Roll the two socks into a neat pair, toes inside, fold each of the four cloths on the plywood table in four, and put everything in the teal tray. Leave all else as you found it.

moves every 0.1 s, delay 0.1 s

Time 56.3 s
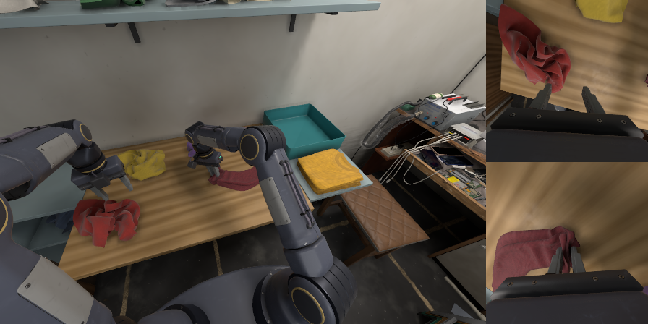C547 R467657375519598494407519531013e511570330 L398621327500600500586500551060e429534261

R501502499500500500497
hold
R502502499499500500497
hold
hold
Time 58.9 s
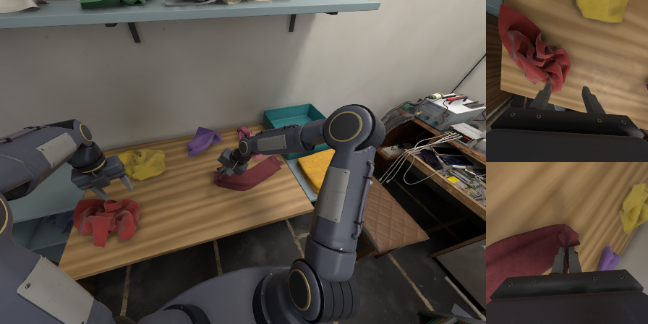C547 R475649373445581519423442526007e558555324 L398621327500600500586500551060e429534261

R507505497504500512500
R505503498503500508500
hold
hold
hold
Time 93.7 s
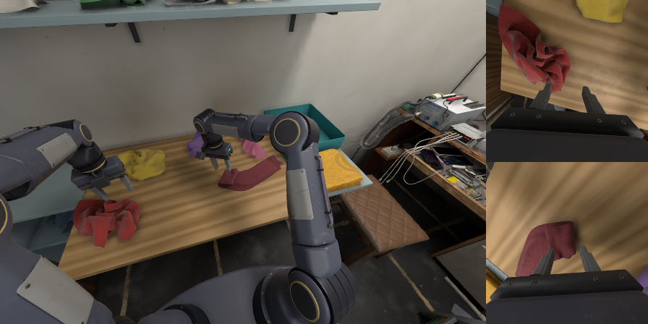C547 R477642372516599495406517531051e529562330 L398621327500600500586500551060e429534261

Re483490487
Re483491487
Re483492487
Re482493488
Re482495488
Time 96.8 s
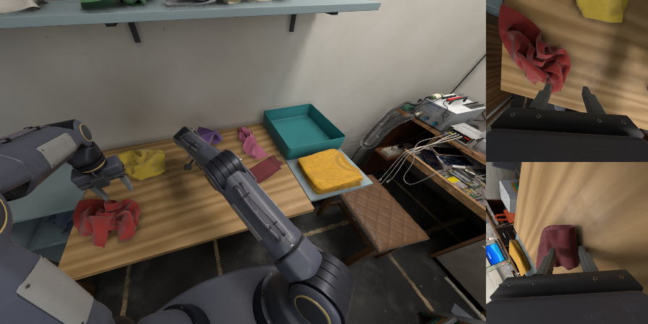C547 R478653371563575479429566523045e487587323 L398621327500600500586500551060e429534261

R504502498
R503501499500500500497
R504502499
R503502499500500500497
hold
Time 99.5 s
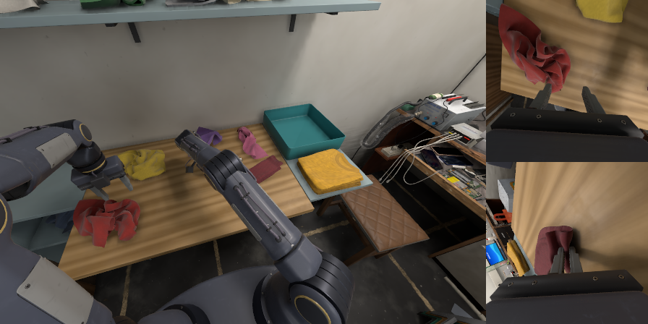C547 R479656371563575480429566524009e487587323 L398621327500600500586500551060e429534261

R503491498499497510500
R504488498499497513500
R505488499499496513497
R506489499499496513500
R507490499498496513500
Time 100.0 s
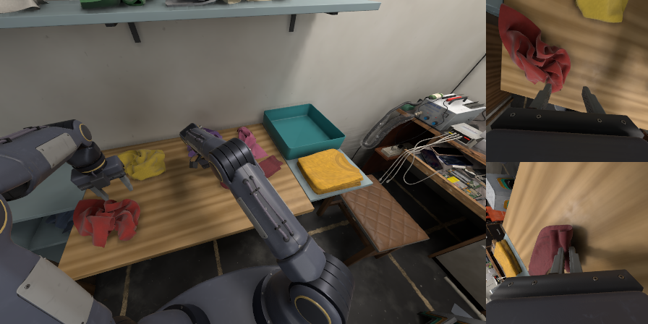C547 R481651370549585481417552518009e495571321 L398621327500600500586500551060e429534261

R509490499497494513500
R510490499497492514500
R512489499497491514500
R514489499496491514500
R515490499496491515500
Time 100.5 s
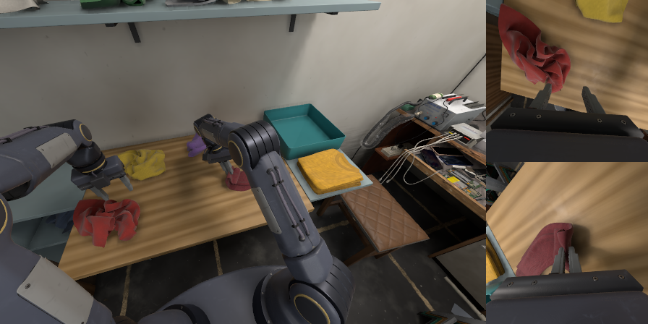C547 R486646370530594481405531504007e509559320 L398621327500600500586500551060e429534261

R515492499496491515500
R514494500497491514500
R514496500497491514500
R513498500497492514500
R512499500497492514500
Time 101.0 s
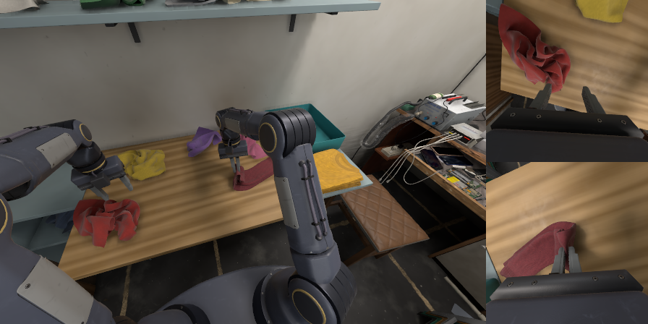C547 R492643370510597478401507488007e522554321 L398621327500600500586500551060e429534261

R511500500498492514500
R510500500498493514500
R510501501498493514500
R510501501498493515500
R510502500498493514500
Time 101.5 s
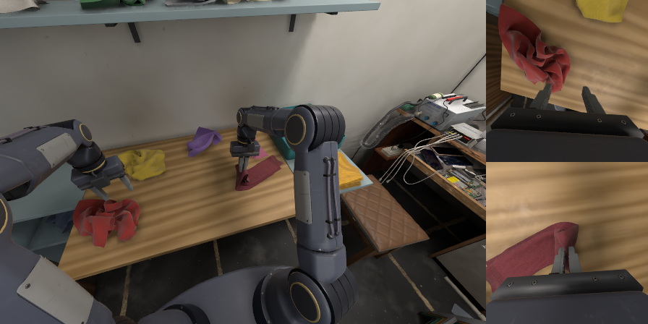C547 R498643371488596474405481475007e536553323 L398621327500600500586500551060e429534261

R510502500498493514500
R509503501498493514500
R508503501498493514500
R508503500498494514500
R508503500498495513500
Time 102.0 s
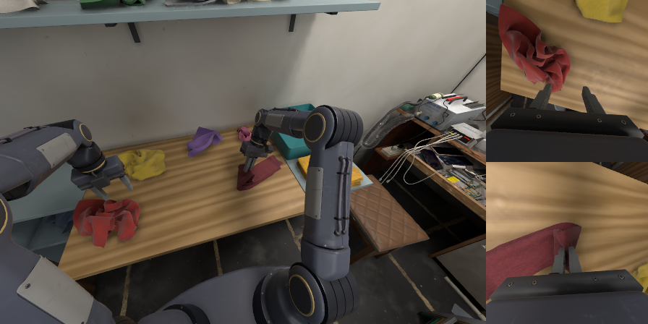C547 R502645372468589467417457464007e547556326 L398621327500600500586500551060e429534261

R507505500498495512500
R507506501498495512500
R506507501498496513500
R506507501498496513500
R506508500498496512500
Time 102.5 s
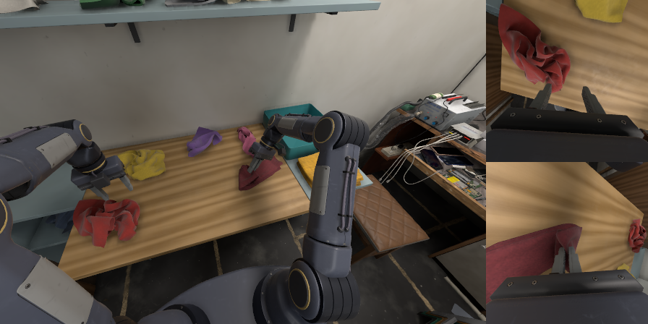C547 R506649373450577460435436460007e556565332 L398621327500600500586500551060e429534261

R505507501499496511500
R503505500499497507500
R501501500500499503500
hold
R500499499
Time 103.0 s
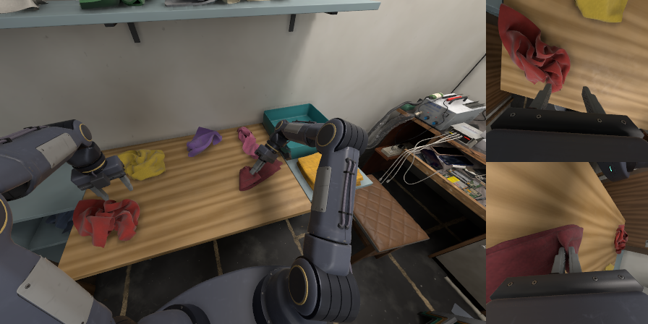C547 R508651373442569456446427458007e559570334 L398621327500600500586500551060e429534261

hold
hold
R499500499
hold
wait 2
R498499497500500500505
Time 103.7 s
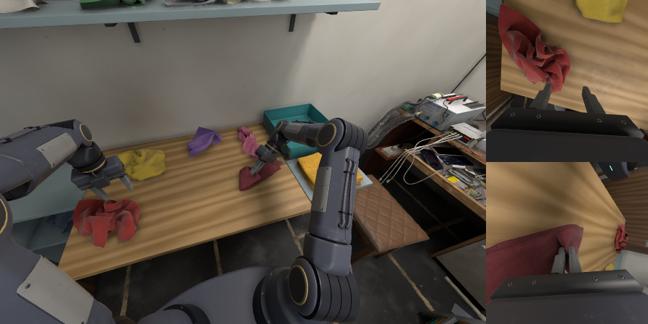C547 R508651373442569456445428458007e559570334 L398621327500600500586500551060e429534261

R497498496500500500511
R497497497
R498497498500500500514
R499496498
R500495499
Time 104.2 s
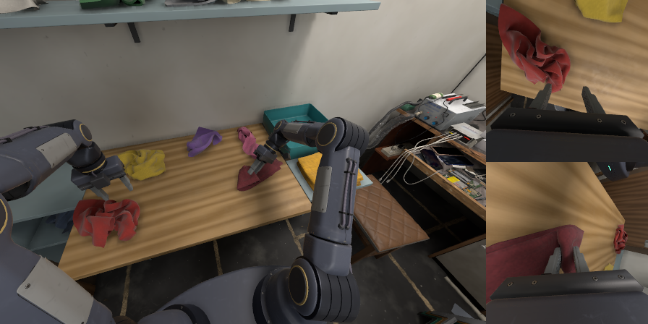C547 R507650372442569456445427458024e559569334 L398621327500600500586500551060e429534261

R503494501
R506493504
R509491506
R510490507
R510489506
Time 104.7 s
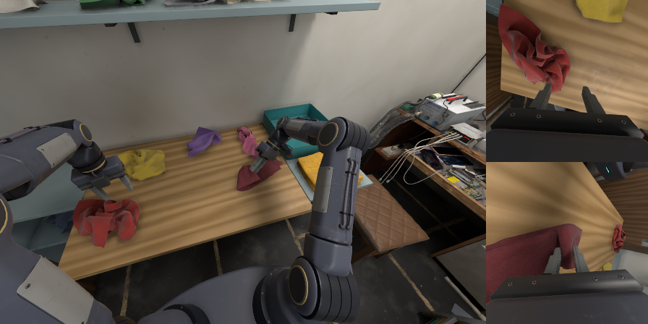C547 R509647374442569456445427458024e560568333 L398621327500600500586500551060e429534261

R508490504501500499505
R504490502504500495500
R500490499507500491510
R497490497509500488500
R496491497510500487515
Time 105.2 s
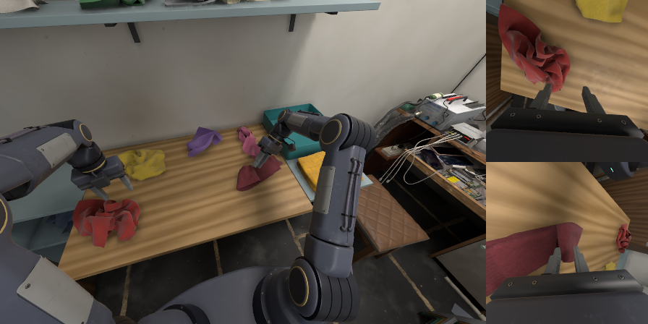C547 R512642376449576461439436453031e559564331 L398621327500600500586500551060e429534261

R495491497510500487500
R495492496509500488505
R495494495509500488500
R495496495509500488500
R494497495509501488500
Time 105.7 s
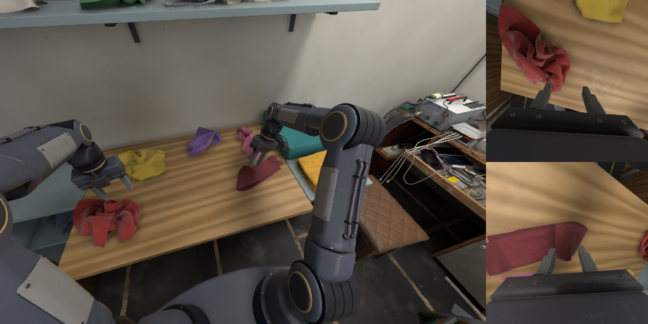C547 R509639374468592476427460444044e553553322 L398621327500600500586500551060e429534261

R494498494510502488504
R493499493509502488500
R492499493509503488500
R491500493509503488500
R491500492509503488504
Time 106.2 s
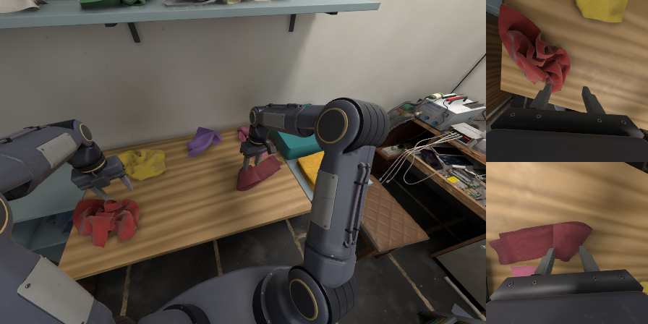C547 R506638372488599493419487443048e546545314 L398621327500600500586500551060e429534261

R490500492509503488500
R490500491509503488500
R489500490509502488500
R488501490509502488504
R487501490509503488500
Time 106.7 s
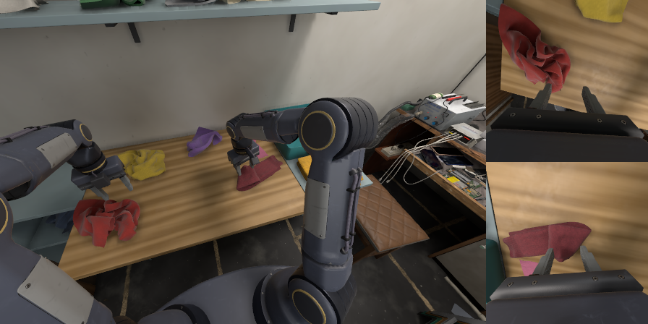C547 R500639367510599510416514447056e536541308 L398621327500600500586500551060e429534261

R488501490509503489500
R492500493506502493500
hold
hold
hold
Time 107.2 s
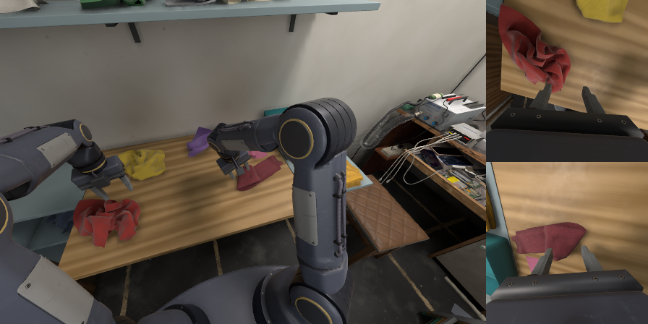C547 R496639364523595519417530452056e527540304 L398621327500600500586500551060e429534261

hold
hold
R500507501499498499504
R499514502499495498508
R499517503499494497500
R499515502500495498512
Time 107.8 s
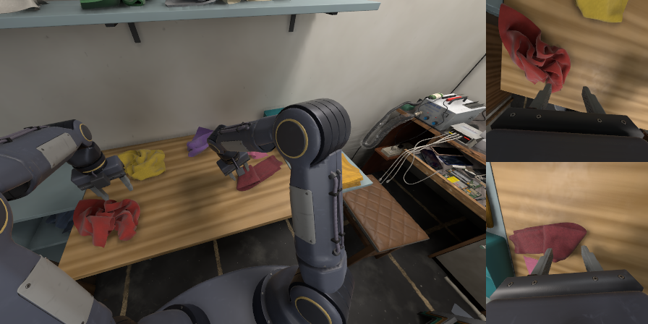C547 R496642365524595519420531449056e525542306 L398621327500600500586500551060e429534261

R499514502500495498500
R500513501500495498500
R500511500
R501510499
R501509499500500500500
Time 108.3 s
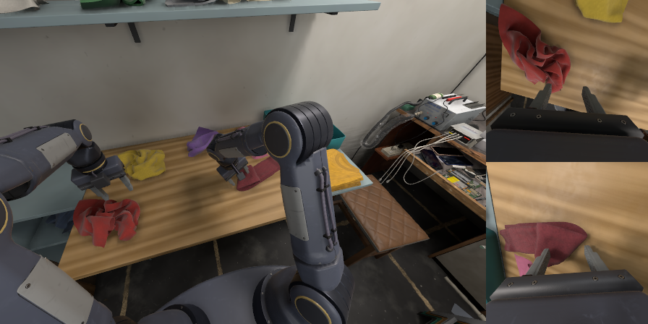C547 R495650366526594521425533443068e521545309 L398621327500600500586500551060e429534261

R501508499
R500507499
R500506500
hold
hold
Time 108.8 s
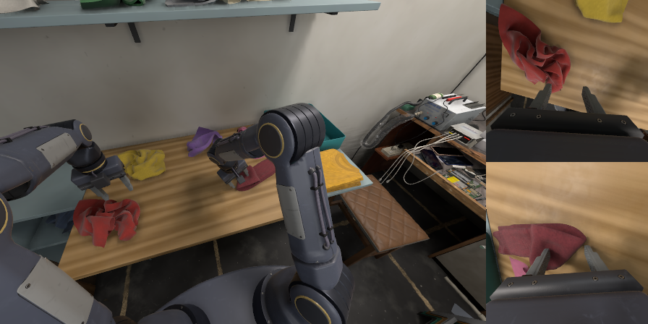C547 R495655366526594521425533443068e519547311 L398621327500600500586500551060e429534261

R501499499
hold
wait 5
R502500500501500499497
R503500501
R503500501501500498500
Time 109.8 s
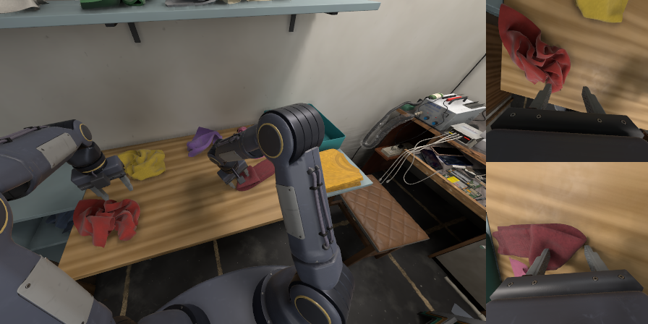C547 R495655366527594521425534443068e519546311 L398621327500600500586500551060e429534261

R504500502502500498500
R503500501502500498497
R504501502502500498500
R503500502502500497497
R504500502503500496500
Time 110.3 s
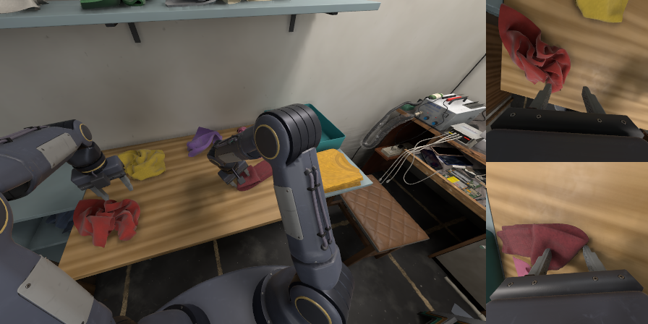C547 R497655367529593523426537443063e518547310 L398621327500600500586500551060e429534261

R504500502504500496497
R504501502504500496500
R504501502503500496497
R505502503503500495500
R505502503504500495497
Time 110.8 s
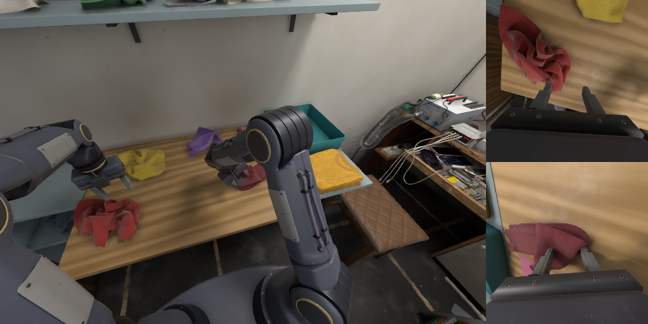C547 R498654368535589527429545445054e514547309 L398621327500600500586500551060e429534261

R506502504505500494500
R505502503506500494497
R507503504506500493500
R506504503505500494497
R507505504504500495500
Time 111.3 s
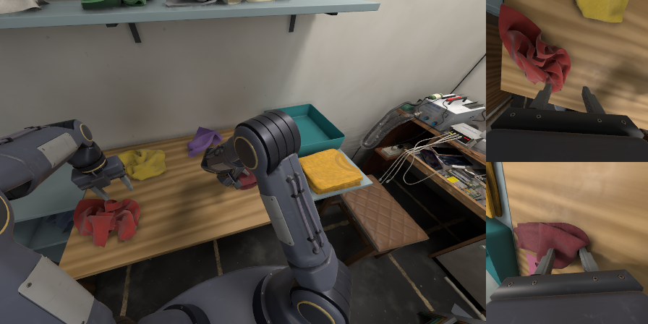C547 R499654369544583534434556449045e507549307 L398621328500600500586500551060e429535262

R507505504504500496497
R507506505503500496500
R507506504503500497497e488506498
R507506505503500497500
R507506505502500498497
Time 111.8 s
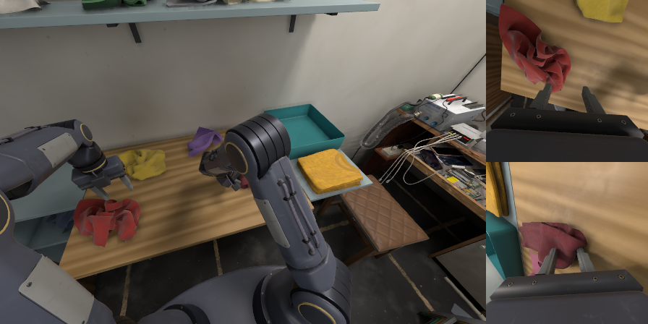C547 R499654369547580537437560451039e505550306 L398621328500600500586500551060e429535262

R508507505502500498500
R507507504502500499497
R507507505
R507506504502501499497
hold
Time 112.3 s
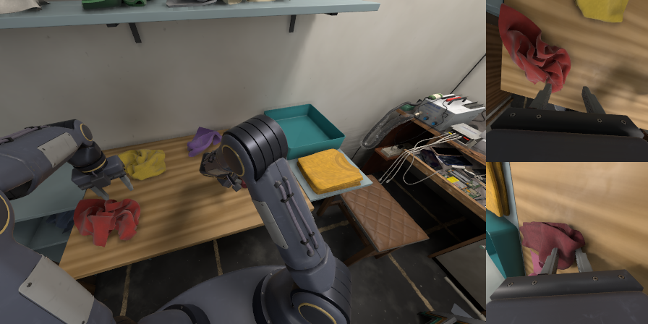C547 R500655370548579538437561451030e504550306 L398621328500600500586500551060e429535262

R505505503501500499497
hold
R505505503501500499497
hold
R504504502502500499497
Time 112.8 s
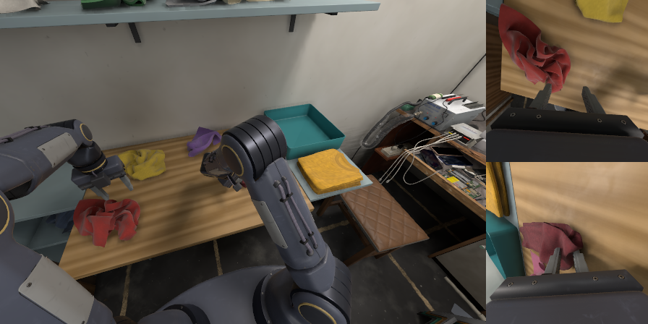C547 R501655370548579537438561451024e503550306 L398621328500600500586500551060e429535262

hold
R503503502501500500497
hold
R503502501501500500497
hold
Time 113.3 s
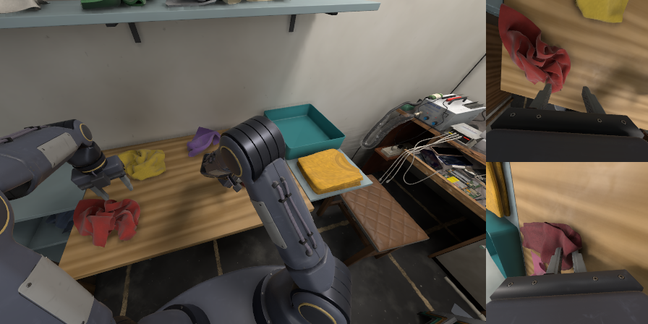C547 R501655370549579538438562452019e503551306 L398621328500600500586500551060e429535262

R502501501500500500497
R502500501
R501498500500500500497
R501497499
R500498499501500501497
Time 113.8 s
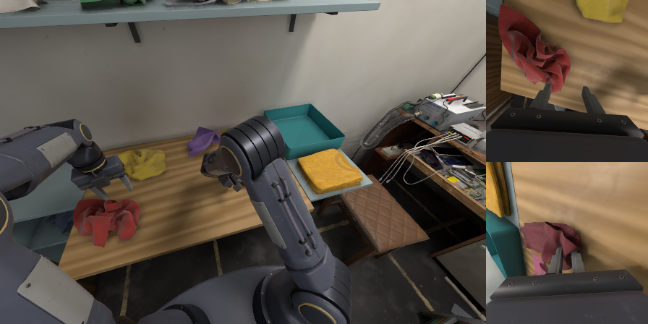C547 R501655370550578538438562452016e503551306 L398621327500600500586500551060e429534261

hold
R500499500500500500497
hold
R501500499500500500497
hold
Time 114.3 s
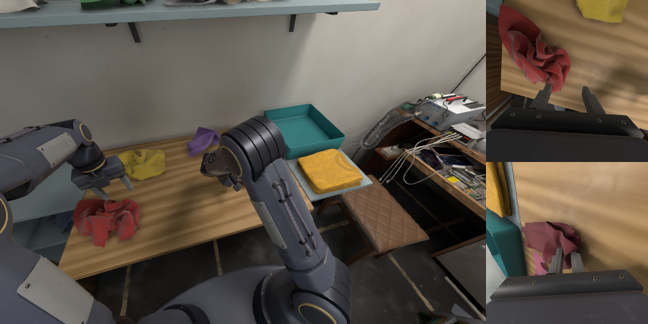C547 R501655371549578538438562452015e503550305 L398621327500600500586500551060e429534261

hold
hold
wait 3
R501495500497499505500
R502490501493499509500
R504488502492500511497
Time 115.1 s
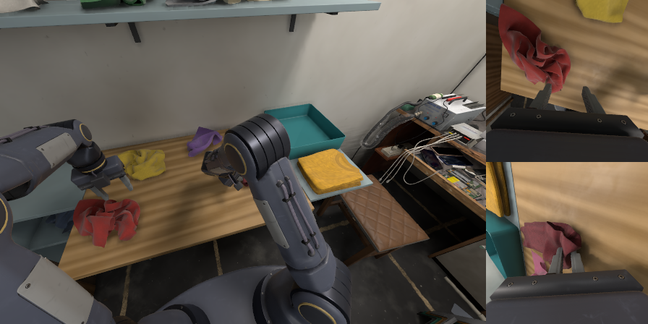C547 R502653371544583535435556449014e509548306 L398621327500600500586500551060e429534261

R504489502492500511500
R504490502492500511500
R504491502492500511497
R505492502491500512500
R506492503490500512497
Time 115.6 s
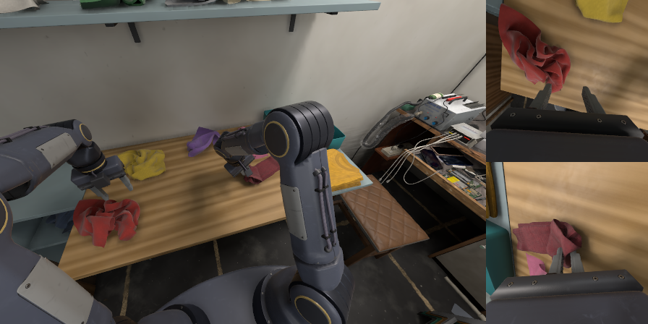C547 R503648372528593523426536443013e522544309 L398621327500600500586500551060e429534261

R507493504490501512500
R507493505490500513500
R508493504491500513500
R509493505491500513500
R508495505491500513500
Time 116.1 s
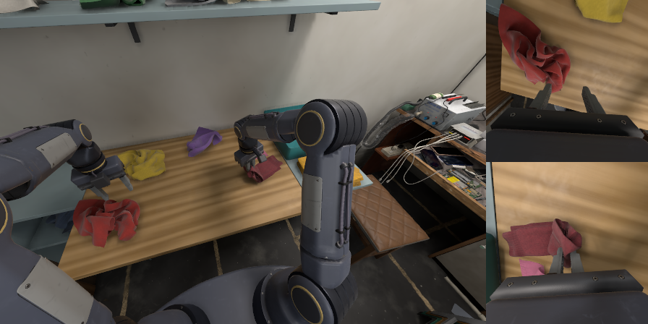C547 R507645374506600505421508439012e537545314 L398621327500600500586500551060e429534261

R508497505490500513500
R508499504491500513500
R509501504491500512497
R509502505491500512500
R508502505491500512500
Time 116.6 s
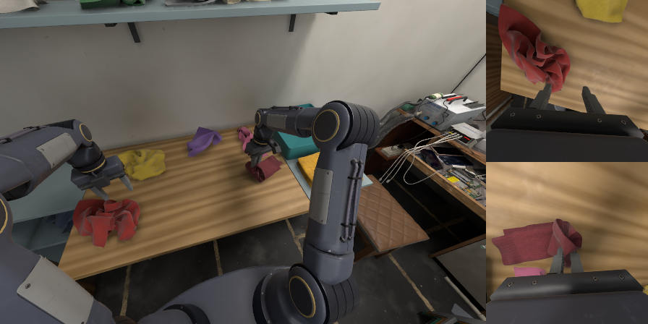C547 R511644378481597486423477440012e549551321 L398621327500600500586500551060e429534261

R509503505491500512500
R509503504491500512500
R508503504491500511500
R507504503491500511500
R506505503492500511500
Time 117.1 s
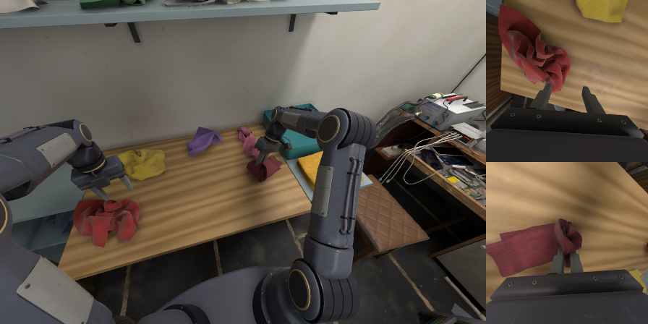C547 R515646380463589472430454446011e555559327 L398621327500600500586500551060e429534261

R505505503492500511500
R505505502492500510500
R505506502493500510500
R504506502493500510500
R504507501493500509500
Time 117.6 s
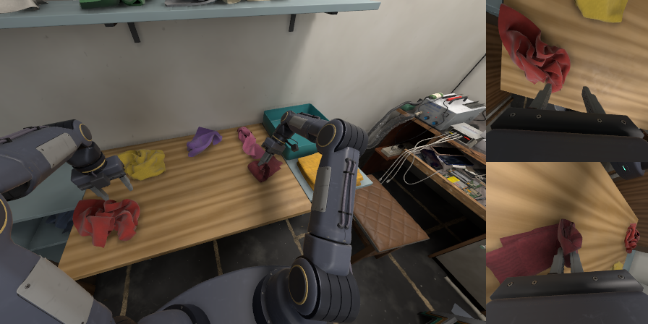C547 R518649382448575460441434454011e560570335 L398621327500600500586500551060e429534261

R502505500496500506500
hold
R499499499
hold
hold
R498499498500501500503
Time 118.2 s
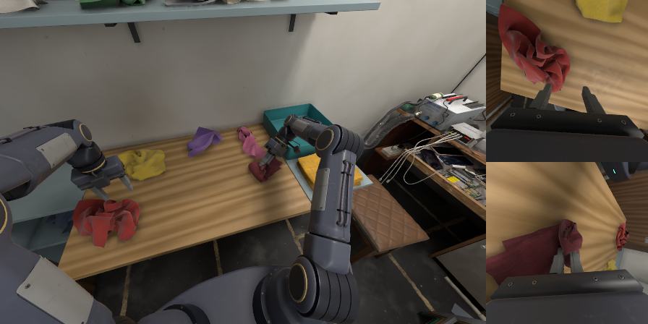C547 R519650383442569456446427458011e562577338 L398621327500600500586500551060e429534261

R496499497500500500510
R497498497
R498497497500500499518
R499496498
R499495499500500500500
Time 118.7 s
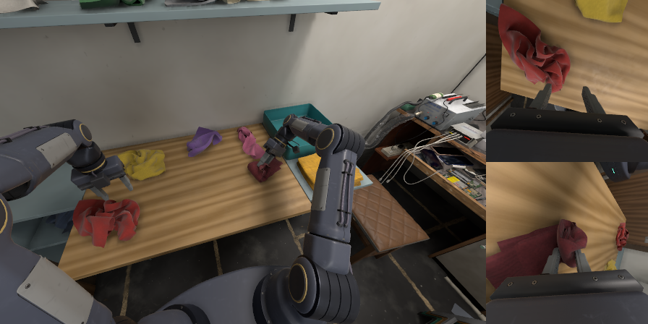C547 R517649382443569456445428458029e562576337 L398621327500600500586500551060e429534261

R503494501
R506492504
R510489507
R512487508
R511487507
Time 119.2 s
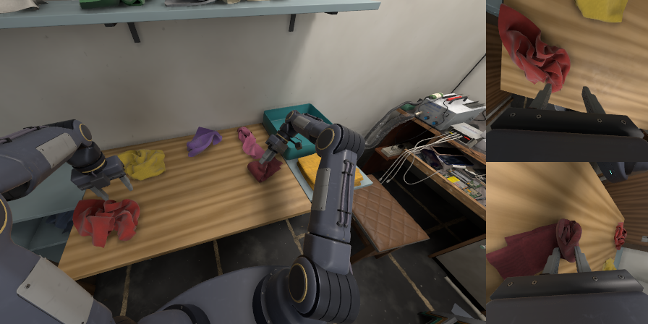C547 R521645385443569456445428458029e562576337 L398621327500600500586500551060e429534261

R508488505501500499505
R504489502504500495500
R501489499507500491511
R499489497508500489500
R499490497508500489508
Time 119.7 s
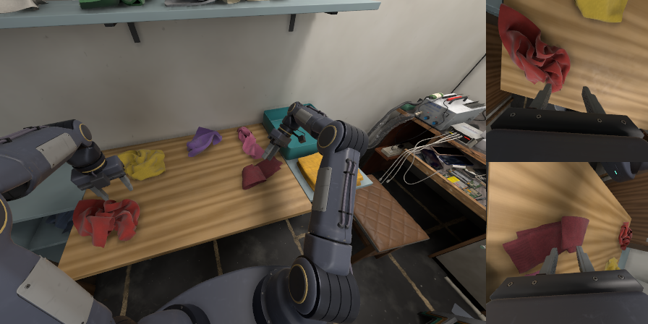C547 R523639386451578462438438452040e560569334 L398621327500600500586500551060e429534261

R498491497509500489500
R498491496509500489506
R497493495509500489500
R497495495509500488503
R496497494509500488500
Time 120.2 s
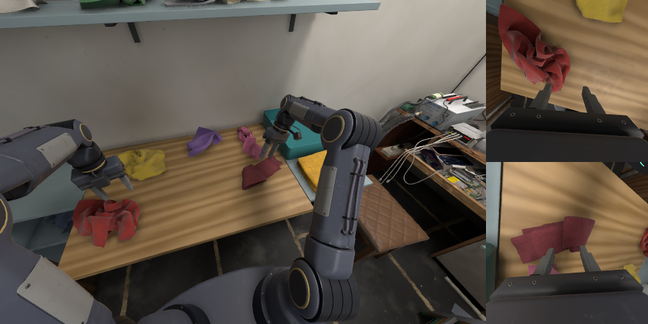C547 R522636384468592476428460444054e556557325 L398621327500600500586500551060e429534261

R495498494509500488503
R493499493509500488500
R491500492509500488503
R489500490509500488500
R488499490509500488504
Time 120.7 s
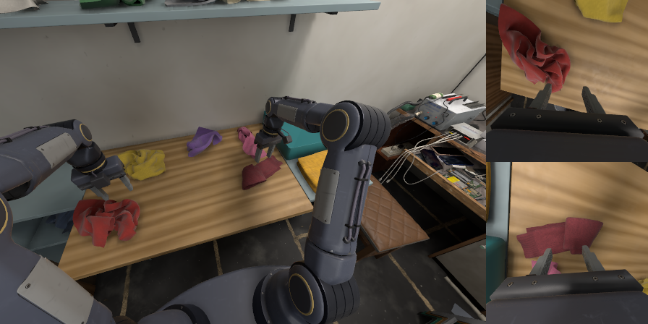C547 R518636381487599490422484440060e551549319 L398621327500600500586500551060e429534261

R486500489509500488500
R485500488509500488503
R484501487509500488500
R484501488509500489500
R489501492506500493500
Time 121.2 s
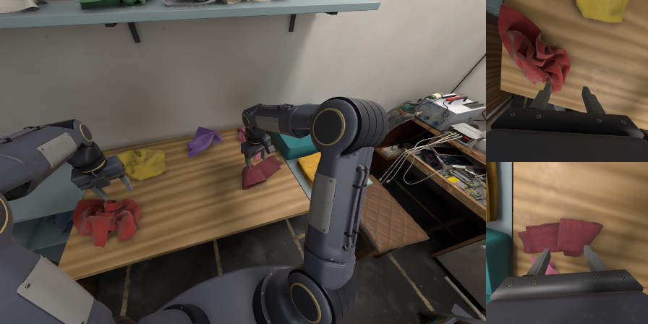C547 R510637375510599509422514439067e541542310 L398621327500600500586500551060e429534261

hold
hold
hold
R495502496501505497497
R490504493502510494500
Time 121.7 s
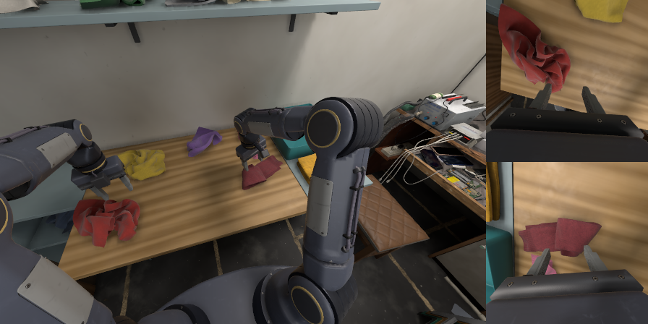C547 R508637374514598511421518442067e538542310 L398621327500600500586500551060e429534261

R488506492503512492500
R490506493503513492500
R491507493503513493500
R492507493503512493497
R494507494503512493500
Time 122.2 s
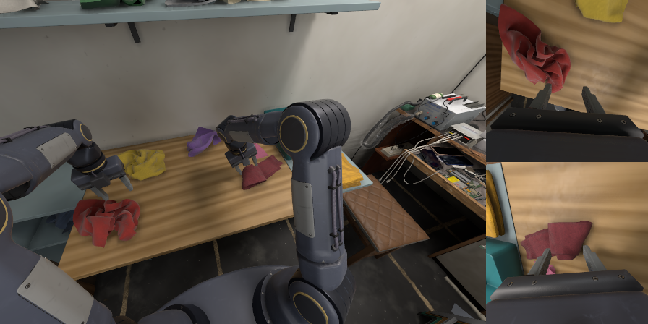C547 R503641371529595511413531461060e528544310 L398621327500600500586500551060e429534261

R494507495503512493497
R496508496503513493500
R497509496502513492497
R498508497502512492500
R499508498503511493497
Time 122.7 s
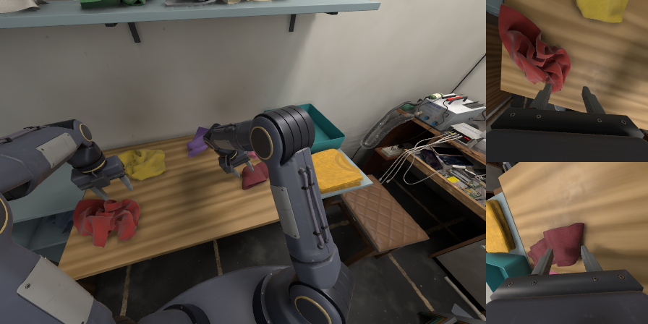C547 R501645368544589507412545483055e516548312 L398621327500600500586500551060e429534261

R500508498502507495500
R501509499501503498497
R503510499500500499500
R504510499500500499500
R505511500500500498500
